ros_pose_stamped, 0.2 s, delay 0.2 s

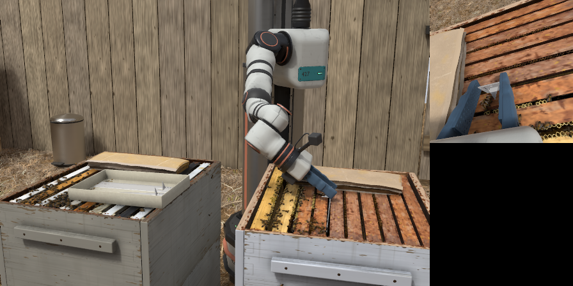R 596 -303 616, 54 60 -59, 75 -66 2, 39. Camera 1416 -1017 987, -87 43 -23, 45 90 0
pose: {position: {x: 0.5959, y: -0.3034, z: 0.6164}, orientation: {x: -0.809, y: -0.374, z: -0.416, w: 0.179}}
gripper: {position: 0.0391}

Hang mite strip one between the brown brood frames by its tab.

pose: {position: {x: 0.5952, y: -0.3034, z: 0.6154}, orientation: {x: -0.810, y: -0.374, z: -0.415, w: 0.179}}
gripper: {position: 0.0545}
